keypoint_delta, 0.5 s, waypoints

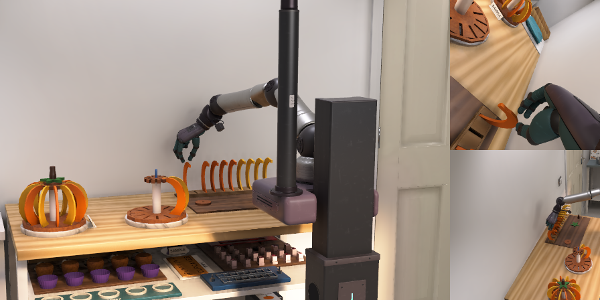R -142 483 2701, -11 94 33, -95 0 -32, 14, tips 15 33 124, 24 62 126, 7 61 126, -10 40 66, -21 39 60. Base. Camera 637, 0 17 99, 100 0 0

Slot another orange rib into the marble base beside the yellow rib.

R500526500499500500499500500t500500500i500500500m500500500r500500500l500500500 B500500500
